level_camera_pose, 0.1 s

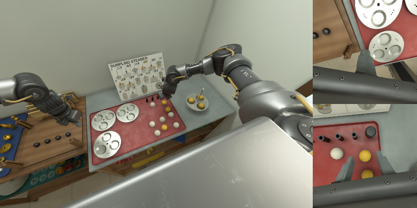R 60 644 531, -7 91 42, 88 -14 46, 52. L -423 559 264, 0 100 0, 99 0 -14, 0. Base. Head -22 54. Camera 746, 0 81 58, 100 0 0
R515661383493591542588486546052 L394640316500600500599500486000 B500500500 E500500

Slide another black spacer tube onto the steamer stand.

R504661383493585552594488532052
